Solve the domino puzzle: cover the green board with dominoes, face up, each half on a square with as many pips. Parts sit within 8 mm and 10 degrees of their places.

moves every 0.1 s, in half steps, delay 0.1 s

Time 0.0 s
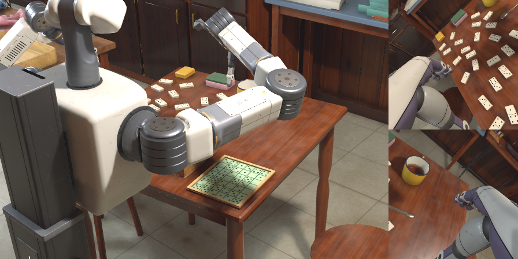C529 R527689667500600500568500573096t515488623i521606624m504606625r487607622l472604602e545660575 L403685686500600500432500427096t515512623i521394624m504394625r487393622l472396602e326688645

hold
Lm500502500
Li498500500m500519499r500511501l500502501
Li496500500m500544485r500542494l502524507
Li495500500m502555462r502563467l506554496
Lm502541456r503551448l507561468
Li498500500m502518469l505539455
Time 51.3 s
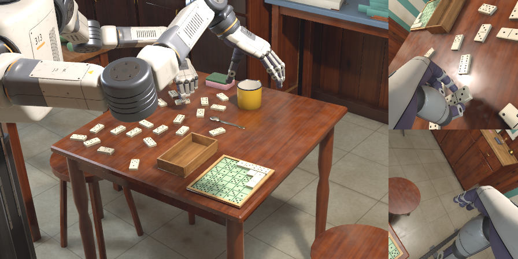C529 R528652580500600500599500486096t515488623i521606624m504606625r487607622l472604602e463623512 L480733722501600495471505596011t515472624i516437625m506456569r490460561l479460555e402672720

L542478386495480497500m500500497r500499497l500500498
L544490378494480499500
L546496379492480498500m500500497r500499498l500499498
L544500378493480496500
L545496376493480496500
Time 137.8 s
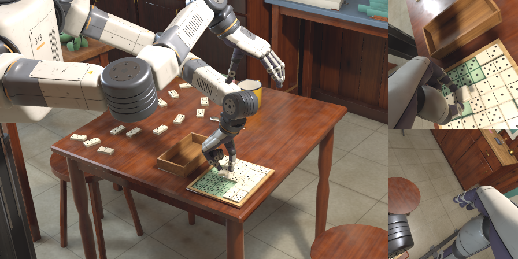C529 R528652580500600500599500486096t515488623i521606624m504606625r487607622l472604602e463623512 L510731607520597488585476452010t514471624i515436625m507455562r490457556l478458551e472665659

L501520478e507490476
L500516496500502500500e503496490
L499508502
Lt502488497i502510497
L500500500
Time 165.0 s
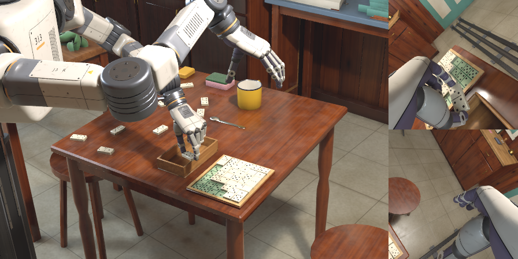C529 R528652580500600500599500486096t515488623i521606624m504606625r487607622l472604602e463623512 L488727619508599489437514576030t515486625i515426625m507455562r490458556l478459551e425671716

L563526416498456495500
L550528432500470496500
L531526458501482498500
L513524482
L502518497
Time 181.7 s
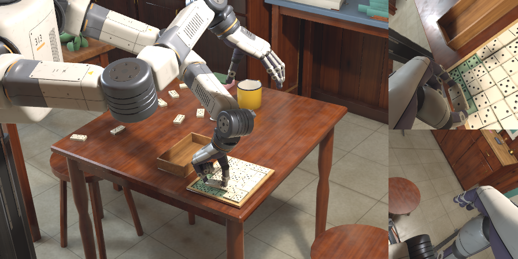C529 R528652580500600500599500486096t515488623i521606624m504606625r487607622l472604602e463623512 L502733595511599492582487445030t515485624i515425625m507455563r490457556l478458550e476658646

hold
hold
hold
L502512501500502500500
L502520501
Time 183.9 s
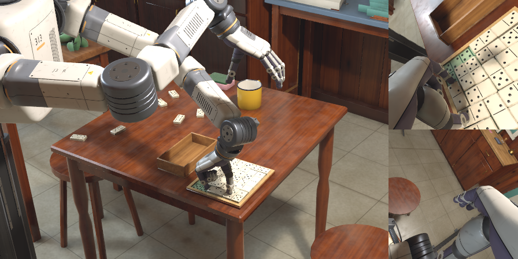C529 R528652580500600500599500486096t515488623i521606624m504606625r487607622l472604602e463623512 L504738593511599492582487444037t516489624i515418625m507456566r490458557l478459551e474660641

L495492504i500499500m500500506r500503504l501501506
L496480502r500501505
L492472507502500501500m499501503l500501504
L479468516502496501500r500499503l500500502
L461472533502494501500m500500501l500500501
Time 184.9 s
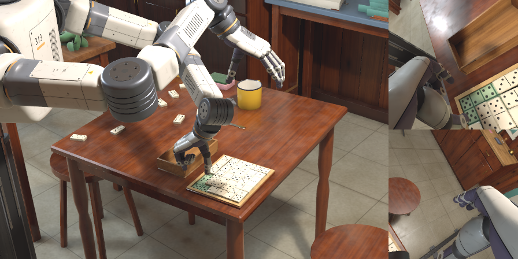C529 R528652580500600500599500486096t515488623i521606624m504606625r487607622l472604602e463623512 L487729607510599495585489448038t515490624i515417625m506456574r490460566l478461559e474658665

L400502579502492505500
L400506579502494504500
L400508579502494504500
L400508579502492504500
L401506577502492505500
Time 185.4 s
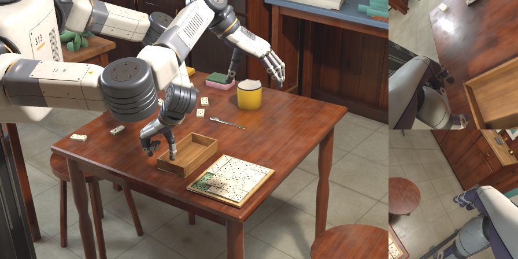C529 R528652580500600500599500486096t515488623i521606624m504606625r487607622l472604602e463623512 L459729629507600497588492454038t515490624i515417625m506456574r490460566l478461559e462659693

L400506579502492505500
L402506580502494505500
L402504580502494504500e439476576
L401502577502494504500
L401500577501492503500
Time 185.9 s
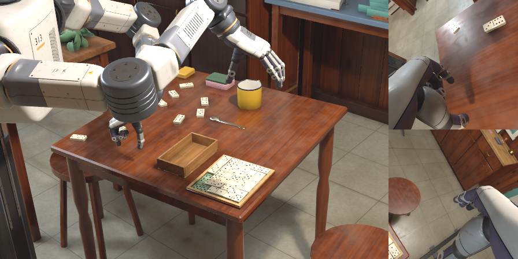C529 R528652580500600500599500486096t515488623i521606624m504606625r487607622l472604602e463623512 L437730646504600498591495459038t515490624i515417625m506456574r490460566l478461559e450657709

L400500579500492504500
L400500579502492505500
L403500578502494504500
L402502580502494504500
L407508574501494503500
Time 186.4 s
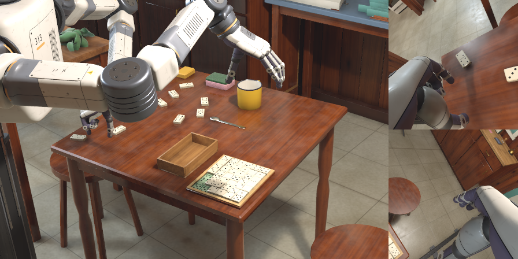C529 R528652580500600500599500486096t515488623i521606624m504606625r487607622l472604602e463623512 L412731666502600499594498465038t515490624i515417625m506456574r490460566l478461559e430647726

L421514563502492504500
L443520544502492504500
L465524529502492505500
L482520515
L494510506
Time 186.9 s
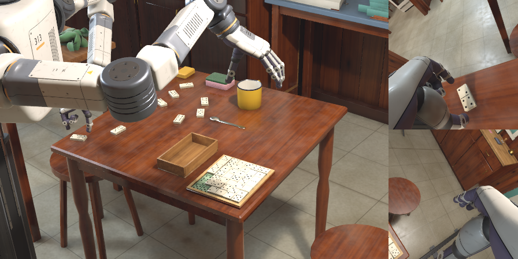C529 R528652580500600500599500486096t515488623i521606624m504606625r487607622l472604602e463623512 L394735680499600500596502471038t515490624i515417625m506456574r490460566l478461559e417638732

L499504502
hold
hold
L501514498
L502528497
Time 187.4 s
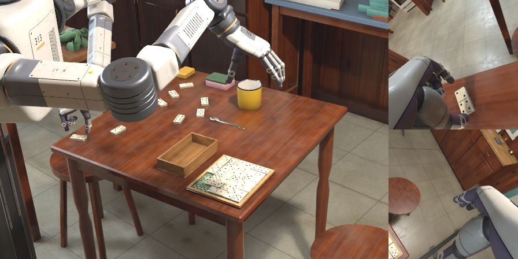C529 R528652580500600500599500486096t515488623i521606624m504606625r487607622l472604602e463623512 L393736681498600500596502471038t515490624i515417625m506456574r490460566l478461559e417638732

L501532498
L500524500t500495500i500505500
L500514500
L498506499i500505500
Lt500496500i500505500
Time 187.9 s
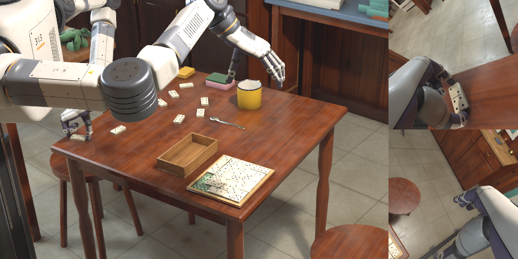C529 R528652580500600500599500486096t515488623i521606624m504606625r487607622l472604602e463623512 L393742680498600500596502471033t515487624i515421625m506456574r490460566l478461559e419643731

hold
Lt500496500
Lt500498500i500502500
Lt500493499i501507499m500500498r500500498l501500499
L500494500t500488499i501511498m500500497r500500497l501500497
L500478500t500487499m500500497
L510462494500492500500t501487498i501511498m500500497r500500497l501500497
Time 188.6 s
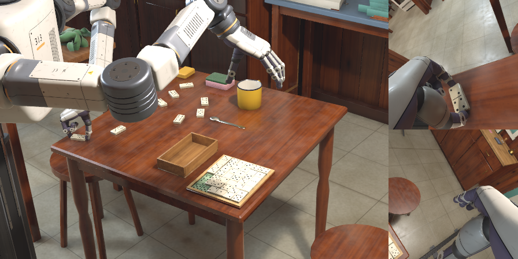C529 R528652580500600500599500486096t515488623i521606624m504606625r487607622l472604602e463623512 L393741680498600500596502471030t515486624i515425625m507456572r490460564l479461558e419642731

L524452482499480497500m500500497r500500497
L549454466500470496500i501512498m500500497l500500498
L576466447500466496500t501488499m500500497r500500497l500500498
L597480435500466496500
L605492428499466497500m500500497r500499497l500499498e555528480
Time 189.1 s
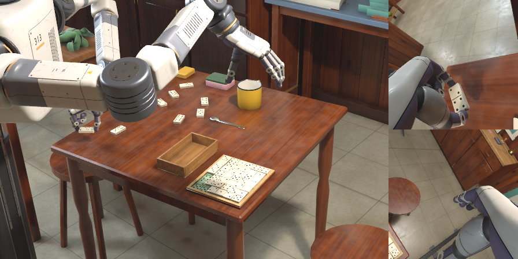C529 R528652580500600500599500486096t515488623i521606624m504606625r487607622l472604602e463623512 L408731670501600500600499495030t515485624i515425625m507456567r491460559l479461554e420638731

L602498429499466497500e561530473
L603500427500466496500m500500497l500499498
L602500429501466494500m500499498r499499499
L603500427499466493500
L603500427498464495500
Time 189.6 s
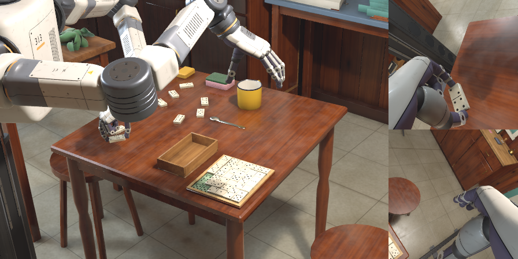C529 R528652580500600500599500486096t515488623i521606624m504606625r487607622l472604602e463623512 L434730653504600502597495524030t515485624i515425625m507455563r490459557l479459552e435646723

L603498427500464496500m500500499r500499499l500499499
L602492429500466496500
L600484428500466496500
L602484429501466494500e555512451
L601492431503466495500e556512446
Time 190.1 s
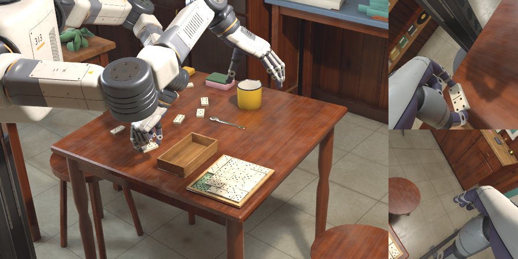C529 R528652580500600500599500486096t515488623i521606624m504606625r487607622l472604602e463623512 L457728636506600504586493550030t515485624i515425625m507455563r490458556l478458551e446652715

L602498429502466497500e554514441
L603500427502466497500
L600502428502466497500
L599508432503466495500
L585518440503470495500
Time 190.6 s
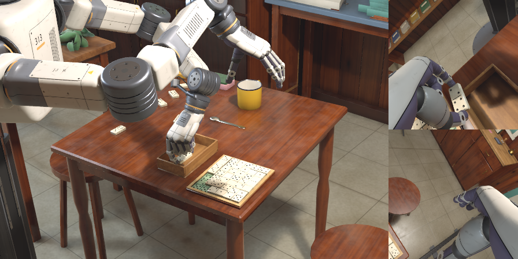C529 R528652580500600500599500486096t515488623i521606624m504606625r487607622l472604602e463623512 L485728617507599509566489575030t515485624i515425625m507455563r490458556l478458551e462656696

L569526452502476497500
L545530470501484498500
L520528489
L504520498499498497500e503500495
Le502498501
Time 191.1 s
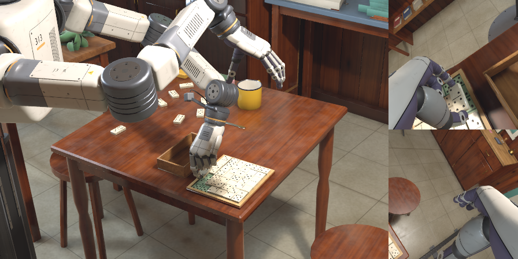C529 R528652580500600500599500486096t515488623i521606624m504606625r487607622l472604602e463623512 L495734610507599511556487582030t515485624i515425625m507455563r490458556l478458551e465660687

hold
hold
hold
L500512500502502501500
L500520500502502504500
L501520498502502504500
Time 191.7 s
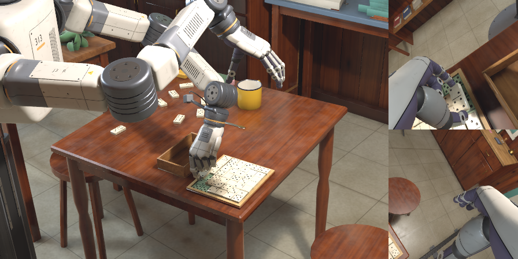C529 R528652580500600500599500486096t515488623i521606624m504606625r487607622l472604602e463623512 L495736610507599511556487582030t515485624i515425625m507455563r490458556l478458551e466661686

L501514498t500491499i502509499r500499500
L500508500t500497500i501503500
Lt500501500i500499500r500501500
Lt500503500i499497500r500501500
Lt500504500i499496500
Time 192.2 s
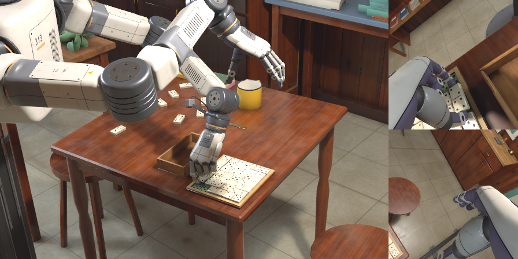C529 R528652580500600500599500486096t515488623i521606624m504606625r487607622l472604602e463623512 L495739610506599512557487581031t515486624i515424625m507455563r490458556l478458551e466662685

hold
Lt500501500i500497500m500501503r500501502l500501502
Lm500501506r500501503l500501503
L502500501t500499500i501498500r500501507l501502506
L502498504m500500506l500500504
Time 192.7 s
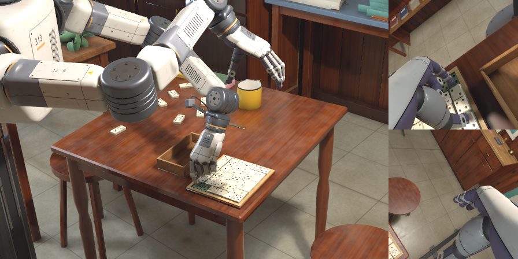C529 R528652580500600500599500486096t515488623i521606624m504606625r487607622l472604602e463623512 L495739610506599512557487581036t515489624i514419625m507456567r490459559l478459553e466662685

L505498507m500500506r500500504l500500502
L507498508r500500502l500500502
L505500507r500500502
L502500504r500500502
L500500500t500501500i500499500m500500501l500500501
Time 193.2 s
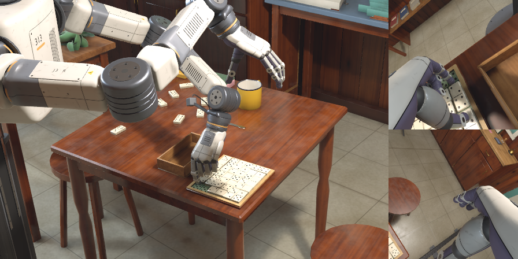C529 R528652580500600500599500486096t515488623i521606624m504606625r487607622l472604602e463623512 L496738612506599512557487581036t515489624i515418625m507456573r490460564l478460558e466661686

L498498496
L497492494i500499500l500500501
L498480496i500499500
L498472508500496500500l501501501
L500470525499492502500
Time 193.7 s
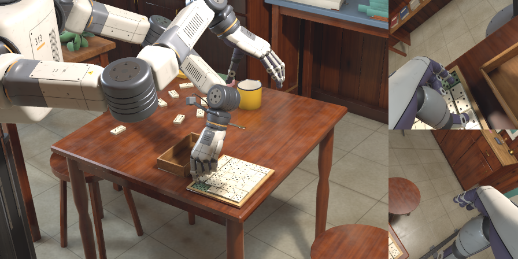C529 R528652580500600500599500486096t515488623i521606624m504606625r487607622l472604602e463623512 L496737611506599512557487581037t515489624i515417625m507457574r490460566l478460559e466661686

L500472553496486502500
L499474582496484502500e466474573
L497478606496484502500e454468584
L499482619496484502500
L498490625495484502500
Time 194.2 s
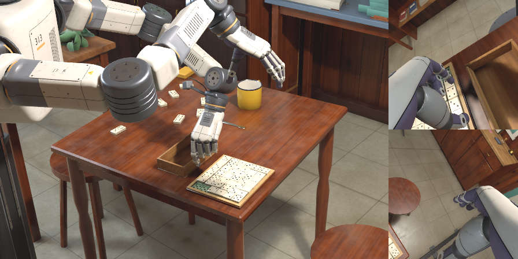C529 R528652580500600500599500486096t515488623i521606624m504606625r487607622l472604602e463623512 L496730626504599511548489587038t515490624i515417625m507457574r490460566l479461560e459655700

L499498628495486502500
L499502628496486502500
L499502631497484501500
L498502632497484501500e447468548
L498502630496484500500
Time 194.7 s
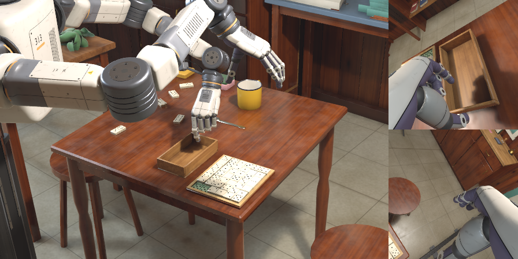C529 R528652580500600500599500486096t515488623i521606624m504606625r487607622l472604602e463623512 L495729658501600507536493593038t515490624i515417625m507457574r490460566l479461560e444649717

L499506628495484502500
L499510628496486502500
L499512628497486501500
L498510630497484501500
L497512618496484500500
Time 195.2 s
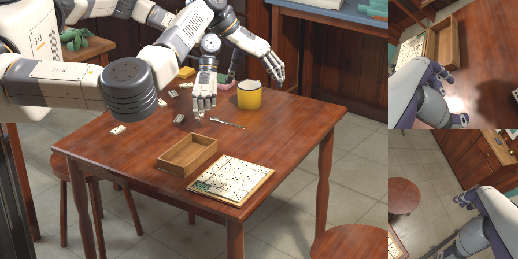C529 R528652580500600500599500486096t515488623i521606624m504606625r487607622l472604602e463623512 L494730690500600503523497597038t515490624i515417625m507457574r490460566l479461560e434644725

L497516602496484500500
L500520573496486500500e505506496
L498524547497486501500
L502520524498488499500
L500512509
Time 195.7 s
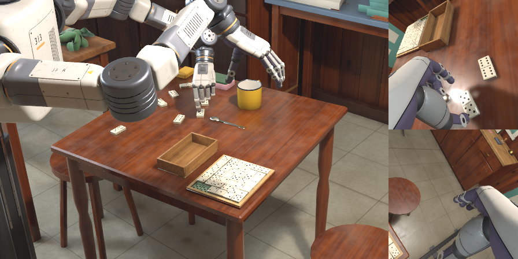C529 R528652580500600500599500486096t515488623i521606624m504606625r487607622l472604602e463623512 L494734713500600498510502599038t515490624i515417625m507457574r490460566l479461560e432646725

hold
hold
L500486484497500501500t500494500i500506500
L502476464493500501500t500488500i500512500
L503472435490500501500
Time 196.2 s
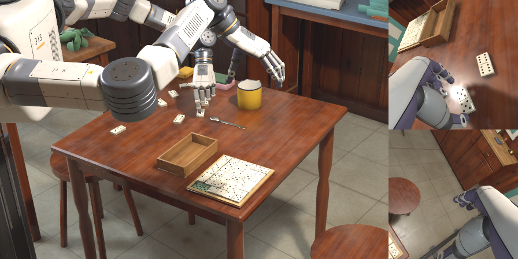C529 R528652580500600500599500486096t515488623i521606624m504606625r487607622l472604602e463623512 L494735713500600497507503600036t515489624i515418625m507457574r490460566l479461560e432646725

L501478409490500501500t500497500i500503500
L500488383490500501500t500499500i500502500
L501494369490500501500t500499500i500503500
L502496363490500501500t501494499i501508499m500500498r500500498l500500499e514506492
L501494360490500501500t500498500i500502500m499500500r499500500l500499500
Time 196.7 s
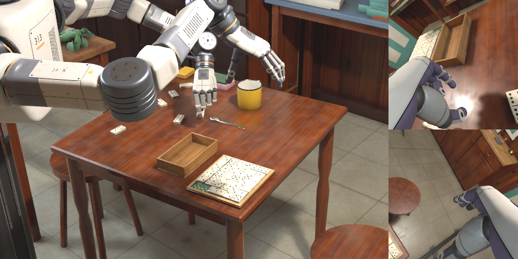C529 R528652580500600500599500486096t515488623i521606624m504606625r487607622l472604602e463623512 L494730689499599490507510599022t515479625i515428625m507457574r490460566l479461560e431645726

L502490363488500500500i500499500r500500501l500500501
L500486362488500500500m500500501l500500501
L501488365490500501500
L502492363491500500500e539526467
L502496363489500499500e542528462
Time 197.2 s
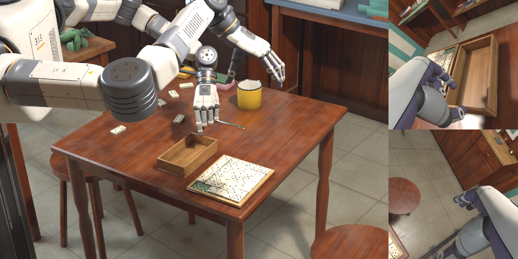C529 R528652580500600500599500486096t515488623i521606624m504606625r487607622l472604602e463623512 L495728654498598481507519598019t515477625i516430625m506457574r490460566l479461560e437650721

L502500363488500500500e546532455
L501508365490500501500
L500516367490500501500
L501516372491500500500
L502516379491500500500e540538433
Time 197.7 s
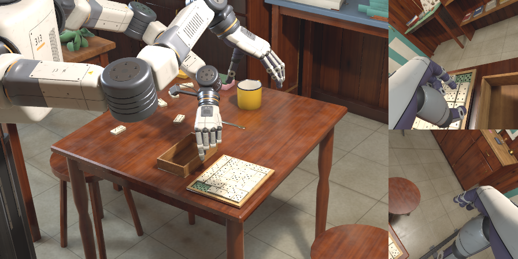C529 R528652580500600500599500486096t515488623i521606624m504606625r487607622l472604602e463623512 L495729619498596473507527596019t515478625i516430625m506457574r490460566l479461560e449659709

L501514397490500501500e532532440
L501514420488498500500e520530449
L501514450489498499500
L500514472491500500500
hold
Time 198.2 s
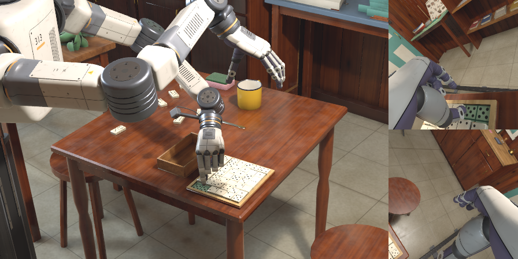C529 R528652580500600500599500486096t515488623i521606624m504606625r487607622l472604602e463623512 L496733595498593464507536593019t515478625i516430625m506457574r490460566l479461560e455668694

L499504497497500501500
hold
hold
L498506499
L499512497
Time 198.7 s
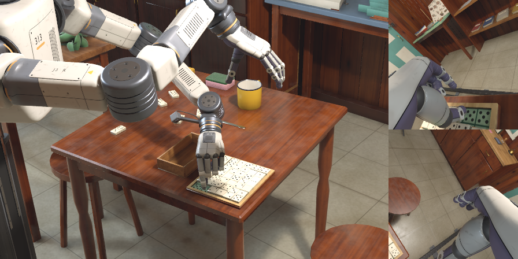C529 R528652580500600500599500486096t515488623i521606624m504606625r487607622l472604602e463623512 L495734594497593463506537593019t515478625i516430625m506457574r490460566l479461560e455669694

L499514497
L502512497
L504508498
L506504497
L507502495
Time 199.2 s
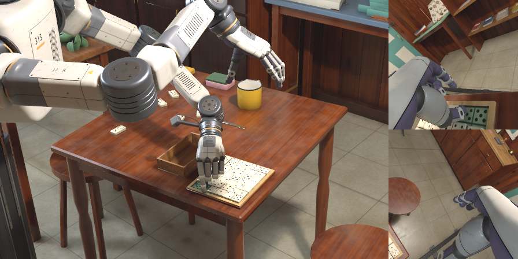C529 R528652580500600500599500486096t515488623i521606624m504606625r487607622l472604602e463623512 L496737593497593463506537592019t515478625i516430625m506457574r490460566l479461560e455671692

L507500495
L501498498
L495496504
L495486504
L496474502
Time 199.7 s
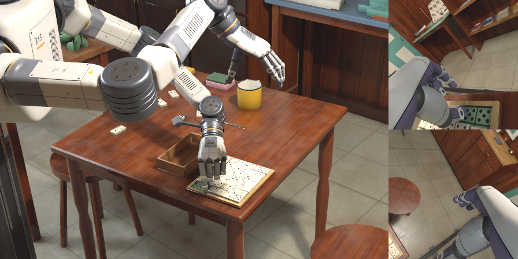C529 R528652580500600500599500486096t515488623i521606624m504606625r487607622l472604602e463623512 L496736593497593463507537592019t515478625i516430625m506457574r490460566l479461560e455671692

L500462500
L500462500
L500474500
hold
hold
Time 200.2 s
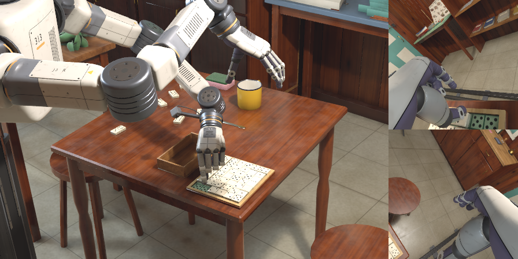C529 R528652580500600500599500486096t515488623i521606624m504606625r487607622l472604602e463623512 L496729593497593463507537593019t515478625i516430625m506457574r490460566l479461560e456667695

hold
L500500521503500499500t500511500i500488500e499488513
L500502544507500499500t500512500i500487500e494480527
L500504573508500498500e483476543
L499502596510500499500
L498490616510500499500
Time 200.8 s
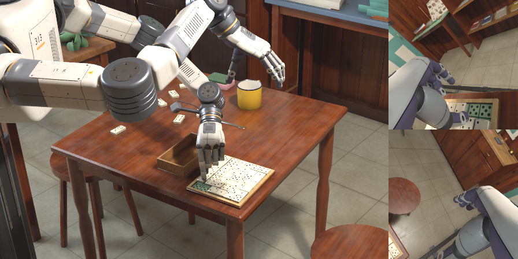C529 R528652580500600500599500486096t515488623i521606624m504606625r487607622l472604602e463623512 L496729601498594466507534594036t515488625i516418625m506457574r490460566l479461560e454664699

L498478625509500500500
L498482630509500500500e457456563
L497494631509500500500e457458556
L500502633510500499500e456462549
L497506634512500500500e458468541
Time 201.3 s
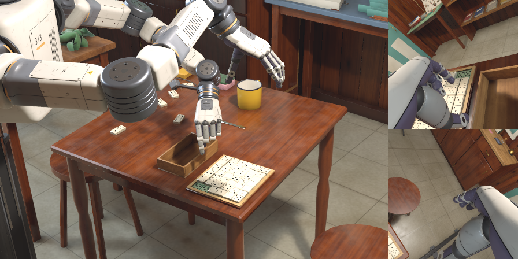C529 R528652580500600500599500486096t515488623i521606624m504606625r487607622l472604602e463623512 L495726632499596474507526596038t515489625i516417625m506457574r490460566l479461560e443655715

L498510632512500500500e465470533
L498516632509500500500
L498518630509500500500
L498514630510500499500
L498508632512500500500
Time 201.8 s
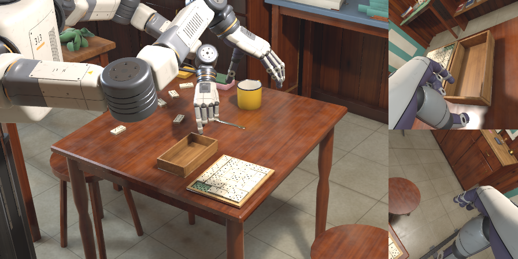C529 R528652580500600500599500486096t515488623i521606624m504606625r487607622l472604602e463623512 L495729666499598482507518598038t515489625i516417625m506457574r490460566l479461560e434648724

L499504635512500500500
L498504632511500501500
L499506628510500499500e498490503
L500512610510500499500
L498518589510500499500
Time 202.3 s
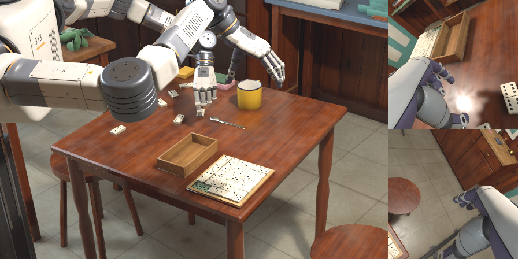C529 R528652580500600500599500486096t515488623i521606624m504606625r487607622l472604602e463623512 L494731703500600491507509599038t515489625i516417625m506457574r490460566l479461560e431645726

L498524556511500501500
L500522532511500501500
L500516512
L500506504
hold
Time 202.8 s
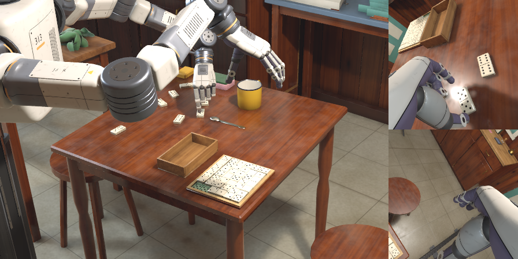C529 R528652580500600500599500486096t515488623i521606624m504606625r487607622l472604602e463623512 L494735714500600498506502600038t515489625i516417625m506457574r490460566l479461560e432647725

L500500500501500498500
hold
hold
hold
L500514500
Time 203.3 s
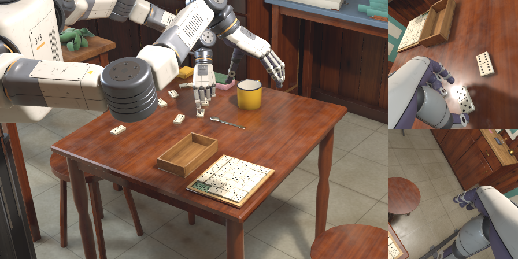C529 R528652580500600500599500486096t515488623i521606624m504606625r487607622l472604602e463623512 L494736714500600498507502600038t515489625i516417625m506457574r490460566l479461560e432647725

L500528500499502502500
L499532497
L501524498t500494500i500505500
L500514500
L500506500i500505500
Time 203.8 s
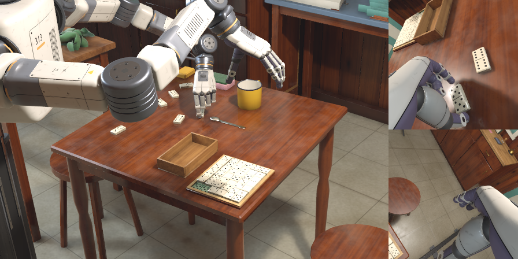C529 R528652580500600500599500486096t515488623i521606624m504606625r487607622l472604602e463623512 L494741714499600498507502600034t515487625i516419625m506457574r490460566l479461560e434651723

Lt500496500i500505500
L500502500t500500499i500501500
Lt500495499i500504499m500500499r500500499l500500499
Lt501490499i501508499m500500497r500500497l501500497
Lt501488499i501510499
L500492500m500500497r500500497l501500497
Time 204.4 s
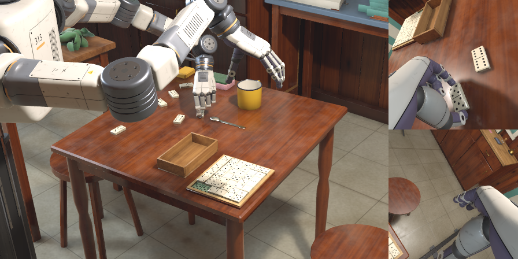C529 R528652580500600500599500486096t515488623i521606624m504606625r487607622l472604602e463623512 L494742714500600498507502600029t515484624i516423625m506456572r490460564l479461558e434651722

L500478500t500488499i500512499m500500497r500500497l501500497
L500462488500508500500m500500497
L500452468503520499500m500500497r500500497l500500498
L500454440503536499500t501488498m500500497r500500497l500500498
L498466414503550499500e519486495
